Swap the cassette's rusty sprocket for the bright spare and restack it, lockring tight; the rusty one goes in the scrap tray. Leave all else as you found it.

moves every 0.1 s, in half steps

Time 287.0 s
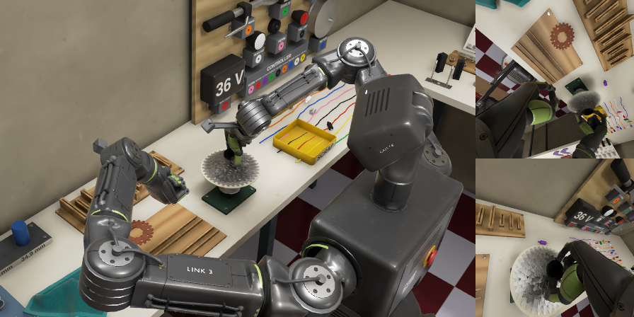C539 R509733539499600499479500598021t516522606i517571607m506545563r490542556l479542551e578665550 L481712495565521573504403524000t532422594i529390621m505460564r490463559l478462555e462672390

R502498499499602498500e423496457
R502498499499600498500e429486451
R502498499499600498500e437482449
R502498499500600500500
R502498499500580500500
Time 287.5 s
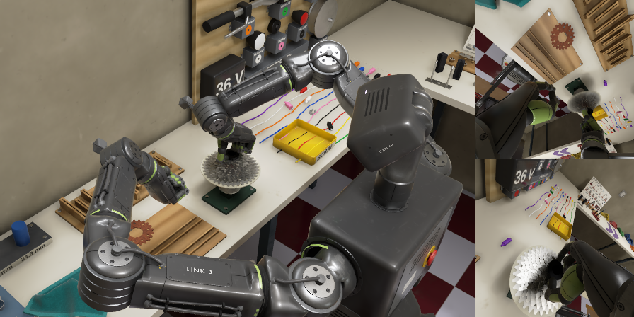C539 R509733539499600500574500567021t516522606i517571607m506545563r490542556l479542551e560664539 L481712495565521573504403524000t532422594i529390621m505460564r490463559l478462555e462672390

R502498499500540500500t502510497i501489497r499501500
hold
hold
hold
Rt501506498i501494498
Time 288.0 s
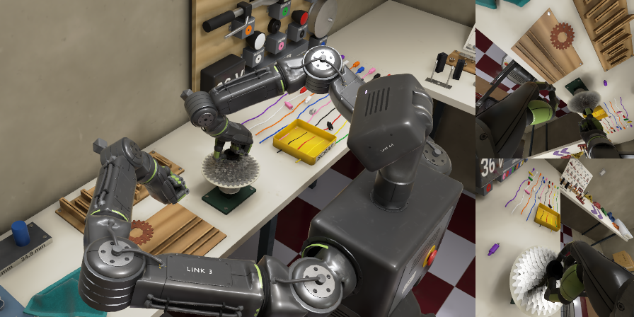C539 R509733539499600501585500553021t517522606i517571608m506545563r490543556l478542551e558665538 L481712495565521573504403524000t532422594i529390621m505460564r490463559l478462555e462672390

Rt500501500i500499500
Rt500498500i500502500
Rt499496500i500503500
Rt498495500i500504500
Rt499497500
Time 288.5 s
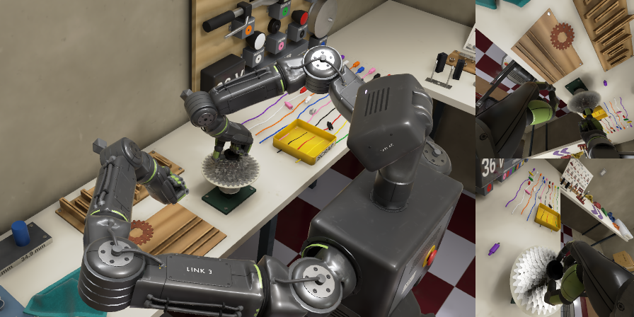C539 R509733539499600501585500553026t516518607i517575608m506545563r490543556l478542551e558665538 L481712495565521573504403524000t532422594i529390621m505460564r490463559l478462555e462672390

Ri499502500
hold
R504500500500490500500
R504498500500468500500
R504498503500442500500e522478507
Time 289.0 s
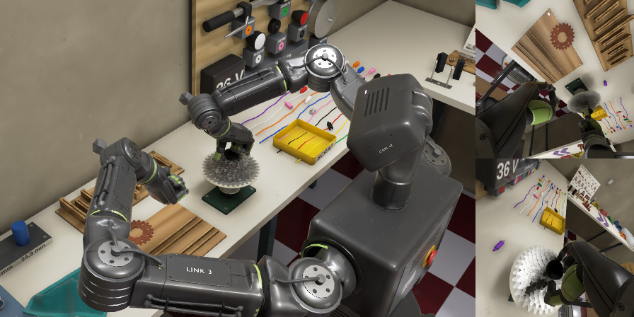C539 R509733539499600500575500566029t515517606i516577607m506545563r490543556l478542551e559665539 L481712495565520573504403524000t532422594i529390621m505460564r490463559l478462555e462672390

R504498503499420503500
R503498501499406503500
R503498501500400500500e556478529
R504498503500400500500
R503498501500402500500
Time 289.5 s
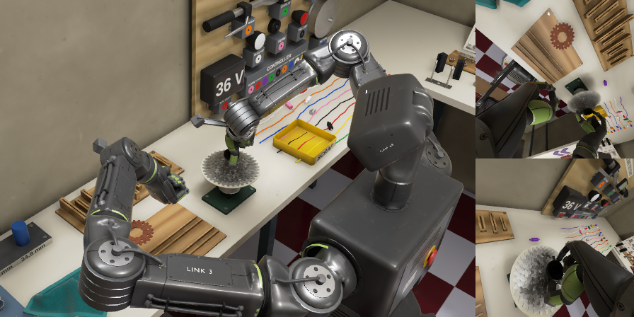C539 R509733539500600500504500600029t515517606i516577607m506545563r490543556l478542551e573658545 L481712495565520573504403524000t532422594i529390621m505460564r490463559l478462555e462672390

R503498501501400502500e579500535
R503498501501400502500
R503498501500400500500
R501498502500402500500e583524529
R501498502498408501500m500499503r500499502l500499501
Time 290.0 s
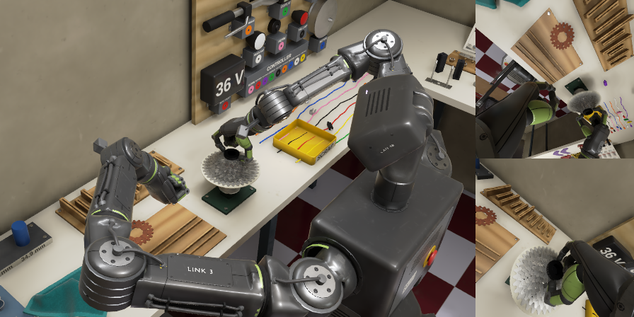C539 R509733540500600500416500554029t515517606i516577608m506545563r490543556l478542551e596662555 L481712495565521573504403524000t532422594i529390621m505460564r490463559l478462555e462672390

R500498500498418501500m500499505r500498504l500500502
R500498500500424500500m500499505r500499504l500500503
R500498500500430500500m500500506r500499504l500499503
R500498500500432500500t501500500r500499504l500499503
R500498500501434502500m500500503
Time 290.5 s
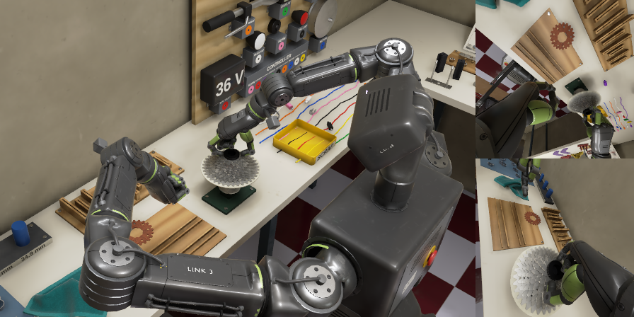C539 R509733540501600500400501494028t516517607i516577608m506543571r490541562l478540555e605668558 L481712495565521573504403524000t532422594i529390621m505460564r490463559l478462555e462672390

R500498500501430502500m500500502r500500502l501500502
R502498499500426500500m500500502r500500502
R501498497500420500500r500500502l500500502
R501498497500412500500m500500501
R501498497500404500500e424528492
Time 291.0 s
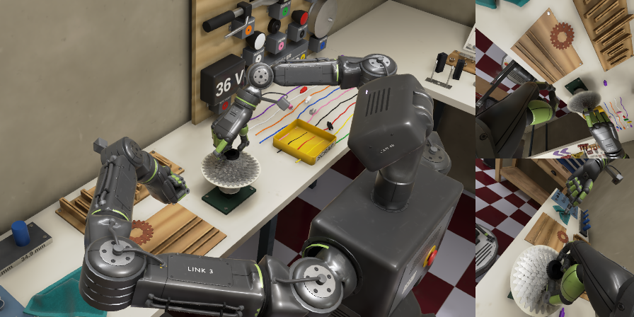C539 R508733540501600500436501423028t516517607i516577608m506543574r490540566l478540558e598680560 L481712495565521573504403524000t532422594i529390621m505460564r490463559l478462555e462672390

R501498497500400500500
R501498497501398502500l501499501
R501500497501398502500e404508467
R501500497502400499500
R504498498502400499500
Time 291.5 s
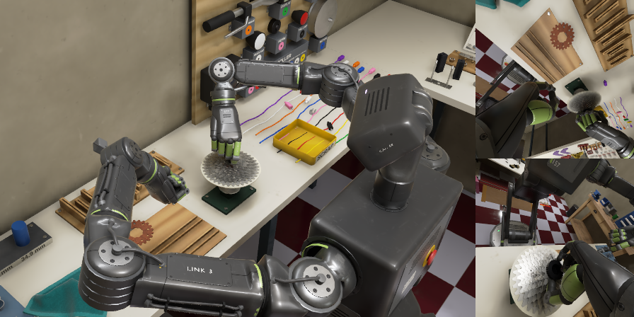C539 R508733539500600500525500403028t516517607i516577608m506543574r490540566l479539559e573684553 L481712495565521573504403524000t532422594i529390621m505460564r490463559l478462555e462672390

R504500498502406499500e421496453
R502498499502442499500
hold
hold
R505500502503500501500
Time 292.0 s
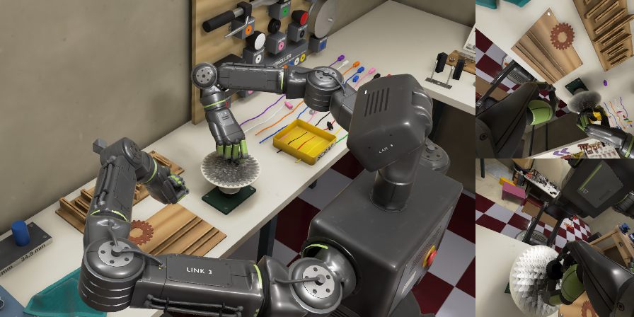C539 R508733539500600500557500418028t516517607i516577608m506543574r490540566l479539559e563683547 L481712495565521573504403524000t532422594i529390621m505460564r490463559l478462555e462672390

hold
hold
Rt500505500i500495500
hold
Ri501495500
Rt500499500i500499500
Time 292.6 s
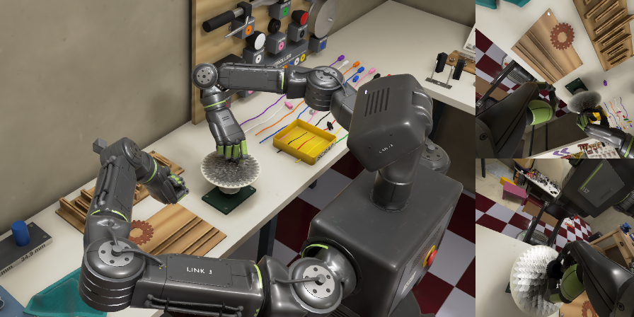C539 R508733539500600501557501418022t516521607i516573608m506543574r490540566l479539559e563683547 L481712495565521573504403524000t532422594i529390621m505460564r490463559l478463555e462672390

Rt500502499i500496499m500500499r500500499
Rt500506498i501492497m500500497r500500497l500500497
R503498501500504500500t501510497i502489496l501500497
R503498501500522500500t501509498m500500497r500500497
R503496501500546500500t501510497i502488496m500500497r500500497l501501498
R503496501500572500500m500500497l501501498e552502531
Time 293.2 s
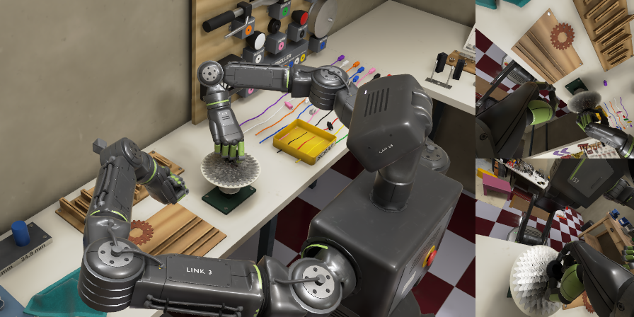C539 R508733539500600501536501407020t516522606i517571607m506543569r490540561l479540555e567684549 L481712495565520573504403524000t532422594i529390621m505460564r490463559l478462555e462672390

R503496501501592502500m500500497r500500497l500500498
R503496501499600503500m500500497l500500498e589498541
R503496501498602501500m500500497r500501497l500500498
R503496501498602501500e593484526
R503496501499600503500t502510497m500501498r500501498l500501498
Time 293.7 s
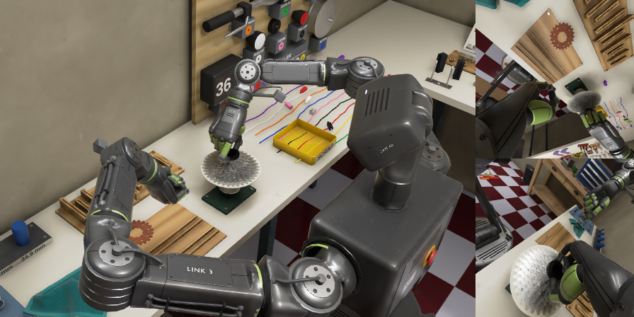C539 R508734540501600501446501416020t516522606i517571607m506544565r490541558l479540552e590682559 L481712495565521573504403524000t532422594i529390621m505460564r490463559l478462555e462672390

R503496501501598502500
R503496501500594500500e560462502
R504496498498584501500m500501499r500501499l500501499e542444494
R504496498499574503500
R504496498501570502500
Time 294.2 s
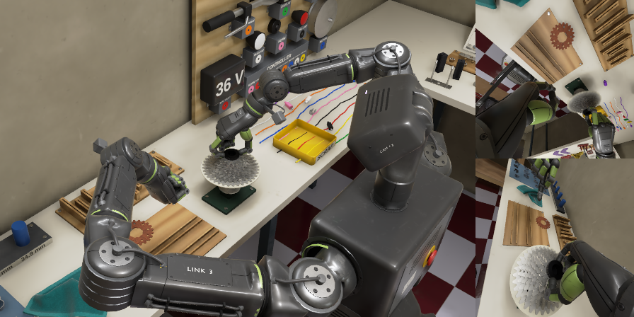C539 R508733540500600500402500479021t516522606i517571607m506545563r490542556l478542551e604671559 L481712495565521573504403524000t532422594i529390621m505460564r490463559l478462555e462672390

R504496498500566500500
R504496498500564500500e493482495
R504496498500566500500e488514504
R504496498500578500500e474530507
R504496498502592499500
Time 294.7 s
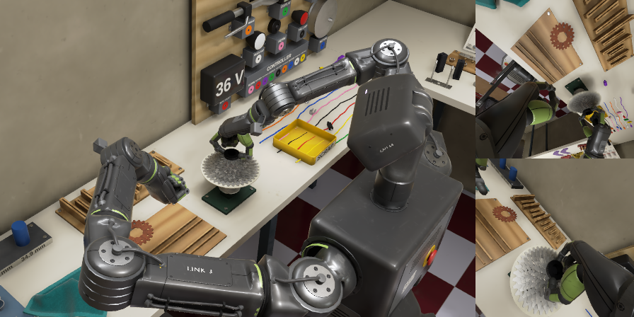C539 R509734540500600499411501545021t517522606i517571607m506545563r490542556l478542551e602669558 L481712495565521573504403524000t532422594i529390621m505460564r490463559l478463555e462672390

R504496498503600501500
R503496496501600502500
R501496497500600500500
R502498499499600498500e406482463
R502498499500602500500e409480455
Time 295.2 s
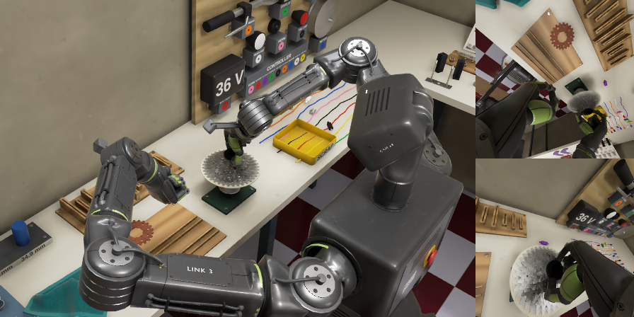C539 R509733540499600499475501597021t517522606i517571607m506545563r490542556l478542551e581666552 L481712495565521573504403524000t532422594i529390621m505460564r490463559l478462555e462672390

R502498499500602500500
R503498496499600498500e426498458
R504498498499600498500e433482449
R502498499499600498500e441488452
R502498499500600500500
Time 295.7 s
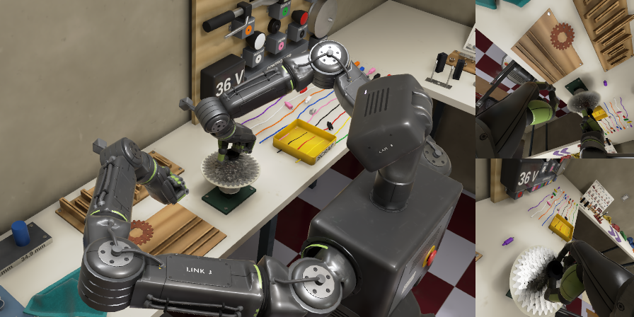C539 R509733539499600500572500570021t516522606i517571607m506545563r490542556l478542551e562663540 L481712495565521573504403524000t532422594i529390621m505460564r490463559l478462555e462672390

R502498499500570500500
R502498499500528500500
hold
hold
Rt502509497i501490497r499501500
Rt501504499i501495499r500501500
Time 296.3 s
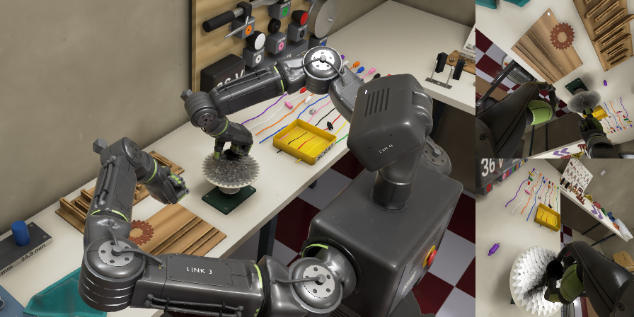C539 R509733539499600501585500553021t516522606i517571607m506545563r490542556l478542551e558666538 L481712495565521573504403524000t532422594i529390621m505460564r490463559l478463555e462672390

Rt500499500i500501500r500499500
Rt499497500i500502500r500499500
Rt498496500i500504500
Rt498496500
Rt500498500
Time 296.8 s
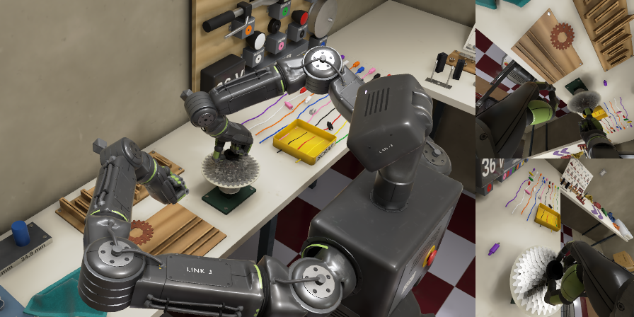C539 R509733539499600501585500553026t515518606i517574607m506545563r490542556l478542551e558666538 L481712495565521573504403524000t532422594i529390621m505460564r490463559l478462555e462672390

Ri499502500
hold
R503498501500484500500
R504498500500460500500
R505498502498434501500e526476511
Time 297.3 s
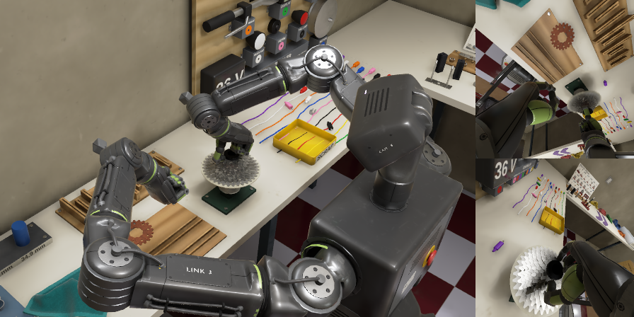C539 R509733539500600501576500565029t516517606i516577607m506545563r490542556l478542551e560665539 L481712495565520573504403524000t532422594i529390621m505460564r490463559l478463555e462672390

R504498503499414503500
R504498503501404502500
R503498501500402500500e559482530
R503498501500400500500
R503498501500400500500i500499500e576494537
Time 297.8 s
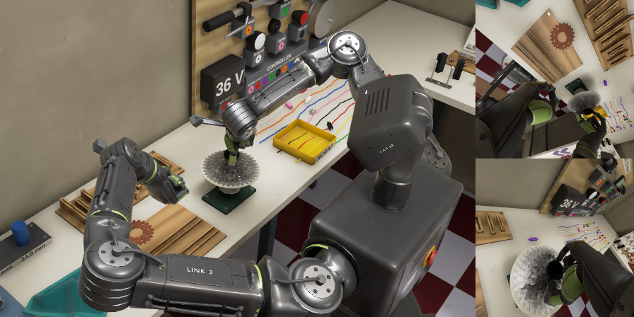C539 R509733539500600500498500600029t516517606i516577607m506545563r490542556l478542551e574659546 L481712495565520573504403524000t532422594i529390621m505460564r490463559l478462555e462672390

R503498501501400502500
R503498501501402502500m500500501e587512536
R503498501500402500500i500501500m500499505r500498503l500499501
R501498502500402500500m500499506r500499506l501498505
R501498502498408501500m500500506l500499504e567524519
